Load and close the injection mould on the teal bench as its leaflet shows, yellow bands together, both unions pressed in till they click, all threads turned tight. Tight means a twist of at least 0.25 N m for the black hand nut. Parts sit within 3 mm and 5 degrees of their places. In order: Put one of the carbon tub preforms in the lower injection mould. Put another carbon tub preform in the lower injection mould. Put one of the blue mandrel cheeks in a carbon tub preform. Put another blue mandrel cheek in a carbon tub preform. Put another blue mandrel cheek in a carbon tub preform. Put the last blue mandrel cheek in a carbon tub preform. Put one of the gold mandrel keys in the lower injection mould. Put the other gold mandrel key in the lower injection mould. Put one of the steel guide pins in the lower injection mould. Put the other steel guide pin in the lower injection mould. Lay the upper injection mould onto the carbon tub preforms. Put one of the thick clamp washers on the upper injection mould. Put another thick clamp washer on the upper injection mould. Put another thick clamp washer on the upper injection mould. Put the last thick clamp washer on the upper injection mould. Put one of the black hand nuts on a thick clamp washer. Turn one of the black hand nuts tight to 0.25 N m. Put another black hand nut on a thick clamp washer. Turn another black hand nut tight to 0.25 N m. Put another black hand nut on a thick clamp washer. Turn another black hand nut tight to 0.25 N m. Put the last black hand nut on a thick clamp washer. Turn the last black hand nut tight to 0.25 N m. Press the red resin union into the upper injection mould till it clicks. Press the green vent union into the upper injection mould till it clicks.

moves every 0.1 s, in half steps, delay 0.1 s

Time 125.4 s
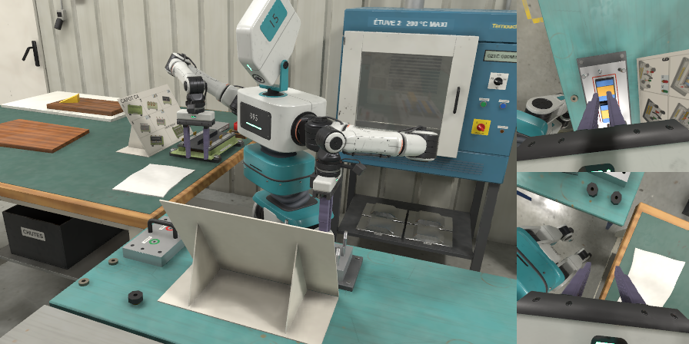C522 R444644643500600500402500520057e419570714 L544655526501600499462499407019e614600550

R438472543500536500500 L402470541e408512407
R423472552500550500500 L402470539
R417474558500560500500 L402472539
R413476558502564500500 L404474539
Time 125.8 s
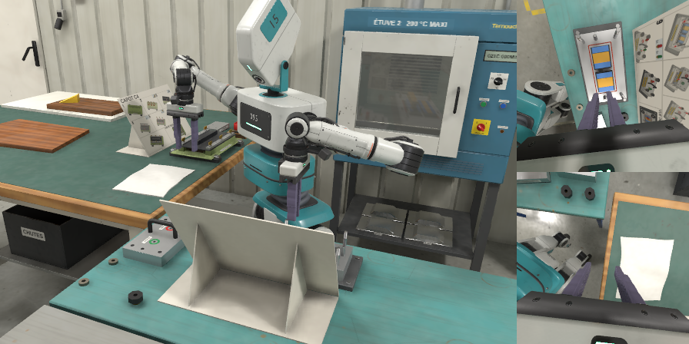C522 R432638652500600499410500544057e422574726 L523648535500600499462500407019e594602529

R413476558502568500500e520518545 L410478538
R413476560502568500500e520514539 L424488530
R413478560502566502500e515514531 L447500521
R417482556502560502500e509512520 L469504513
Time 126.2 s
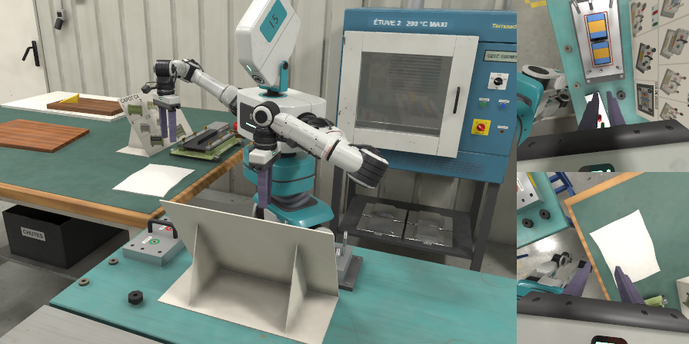C522 R413632664501600499443501582057e426579737 L504643543501600500462500407019e568605517

R423484552502550502500e507510514
R436492545502536502500e504508508
R452502532502522502500
R473506517502512502500 L500500500
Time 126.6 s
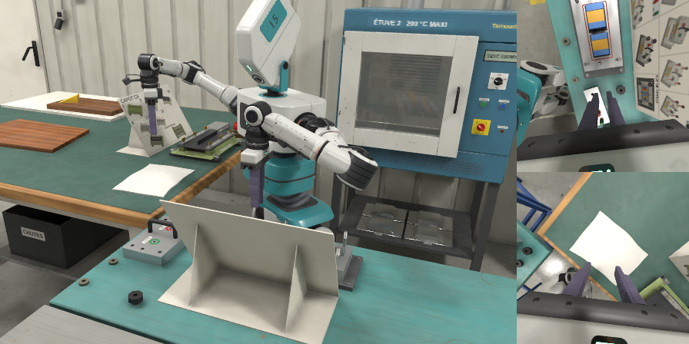C522 R397629676501600499477501597057e428582741 L500644544500600500462500407019e563605516

R488504505
hold
hold
hold
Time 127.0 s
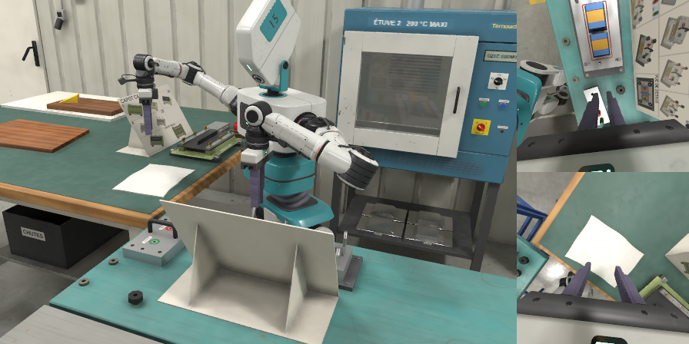C522 R393630678500600500482500598057e428583742 L500644544500600500462500407019e563605516

B500500497
B500500489
B500500478
R500500502 B500500466
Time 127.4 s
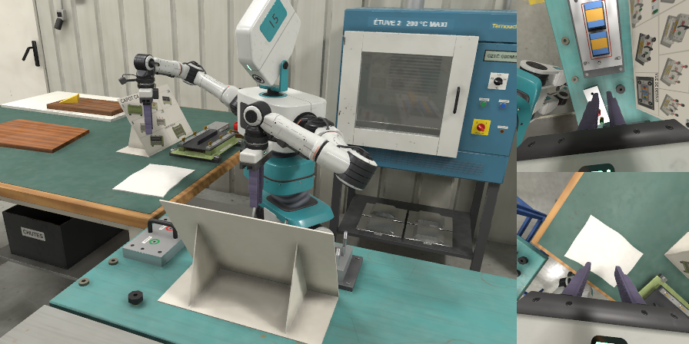C522 R393630680500600500483500599057e429583743 L498644545500600500461500408019e562605516

L498500502 B500500455
R502500502 B500500445
R502500502 B500500437
B500500431
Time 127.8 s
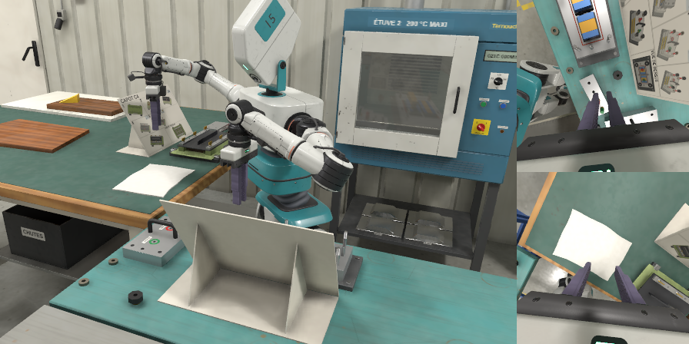C522 R398630697500600500496500600057e442583755 L485644550500600500449500414019e543605512

R500500502 B500500427
B500500424
B500500423
B500500425
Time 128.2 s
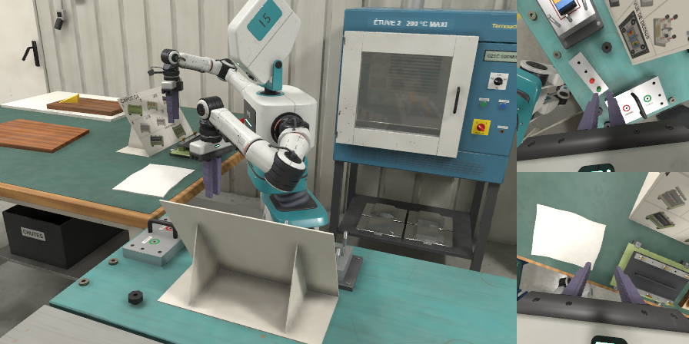C522 R412630725500600500518500598057e467583772 L464644562500600500432500427019e513605512

B500500428
L500500500 B500500433
B500500439
B500500447
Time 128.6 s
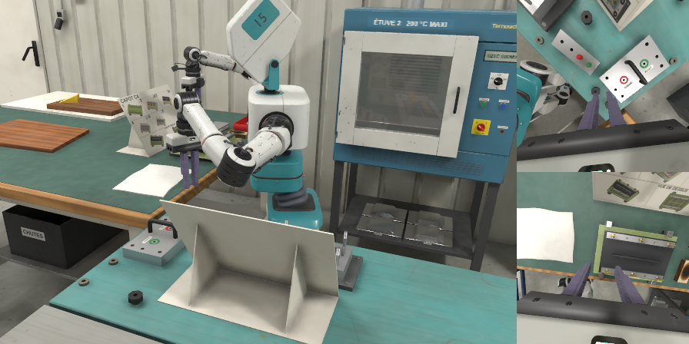C522 R431630749500600500540500592057e496583782 L446644578500600500417500444019e483605519

B500500457
B500500468
R498500498 L500500498 B500500480
hold
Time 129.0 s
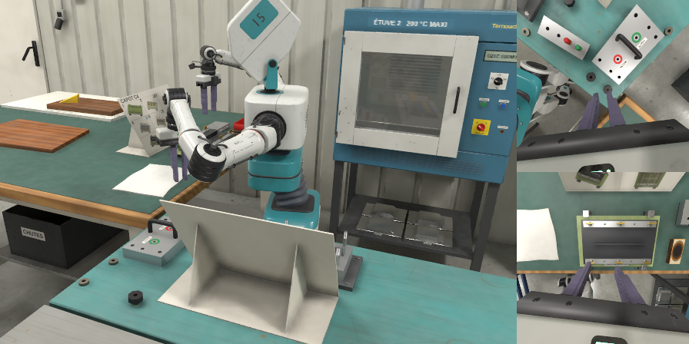C522 R446630761500600500552500586057e514583785 L437644590500600500410500455019e465605527

R498500498 L500500498 B494500506
B481500522
R502498496 B467499538
L508498496 B456498551
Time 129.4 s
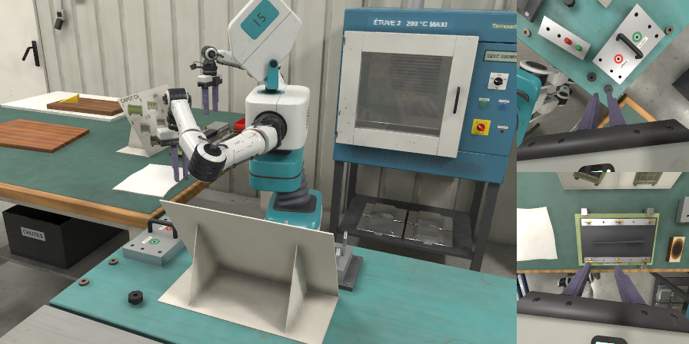C522 R446631759500600500551500586057e515583784 L440644588500600500411500454019e470605525

R502496498 B448497561
L502500500500498500500 B443497567
R500500500 B441496568
B444496565
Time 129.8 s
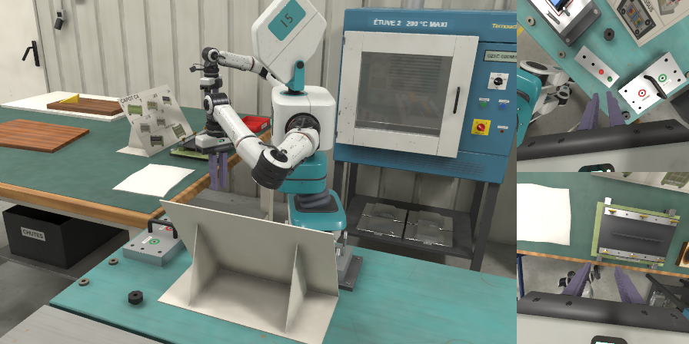C522 R450630740500600501534499594057e512583778 L475644571500600500421500439019e516605514

B451497557
B462498546
B474499532
R498502502 B488500516
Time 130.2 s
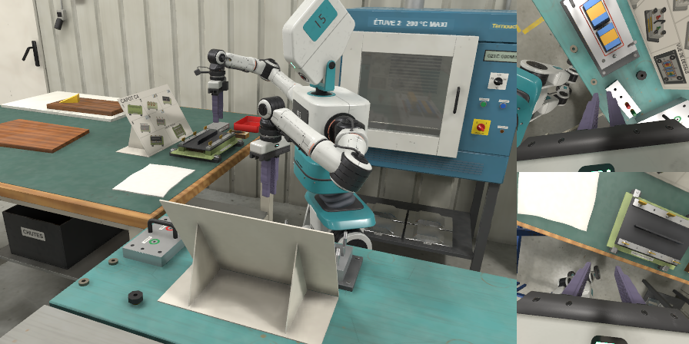C522 R458630724500600501517499598057e512583771 L512644561500600500433500426019e561605513

R498502504 L494500502
hold
hold
hold
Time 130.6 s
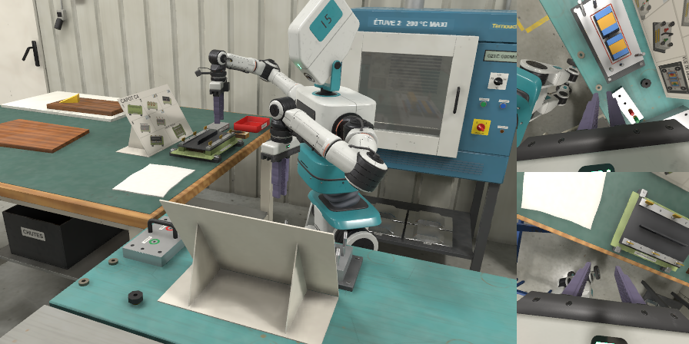C522 R458630721500600500515500599057e512583770 L516644560500600500435500424019e568605513

hold
hold
L478496501498498502515
Re500500500 L456494500494496504500e456492508
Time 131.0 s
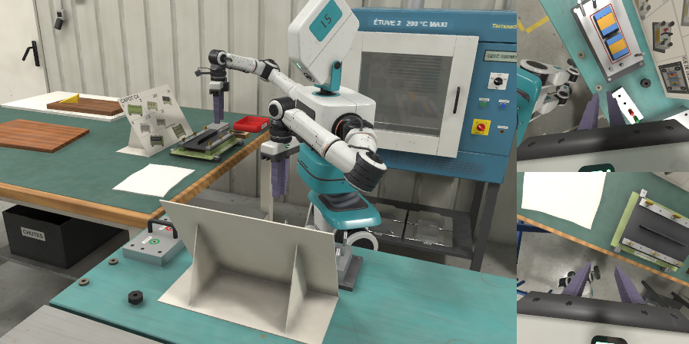C522 R459630721500600500515500599057e512583770 L517644560500600500435500424019e567605513

L430500499488496503500e441480513
L410508498484494507500e431468521
L398514497477490511500e429462525
L394516495475488513500e428452533
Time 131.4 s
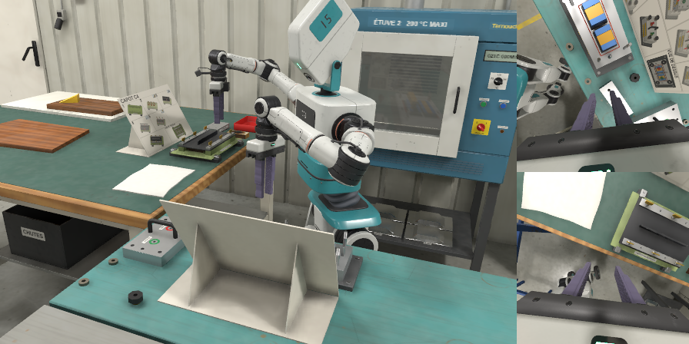C522 R459630721500600501515500599057e512583770 L503644560498600492438492422034e555601516

L392518495473488515500e428456539
L392518495471488519500e424472546
L392518495471488521500e425476552
L392516495471488521500e427478558
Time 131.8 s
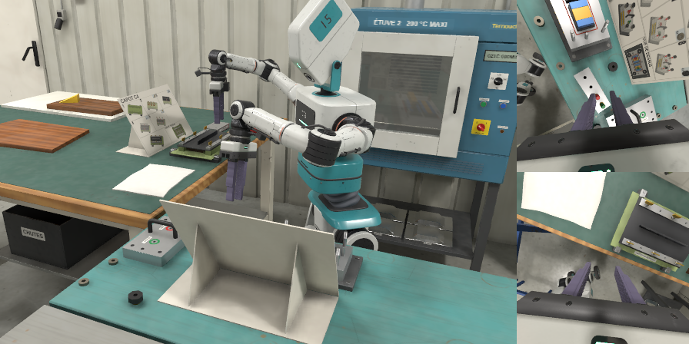C522 R459630721500600501515499599057e512583770 L480648559490595471447471420034e539593525

L392516495471488521500
L392516495473490521500
L392518497475492519500
L394518497477492519500
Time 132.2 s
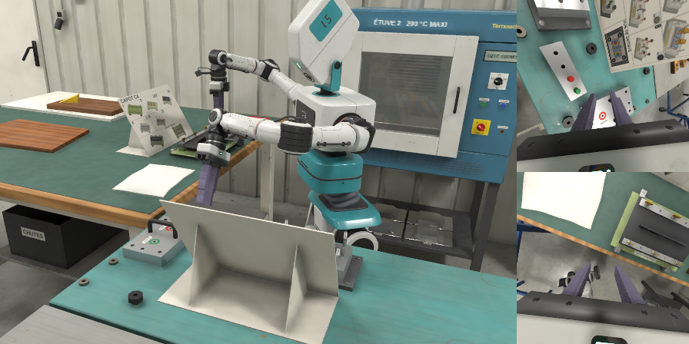C522 R459630721500600501515500599057e512583770 L456651558481585451460448425034e523590538

L402522499481494517500
L414522500485496513500
L438522501490498509500
L462522502494500508500
